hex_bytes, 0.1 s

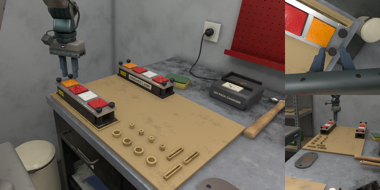R -243 336 755, 0 100 0, -96 0 27, 30. Base. Camera 415, 2 48 88, 100 -5 0

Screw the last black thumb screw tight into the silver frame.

800800800800800800B96800800800
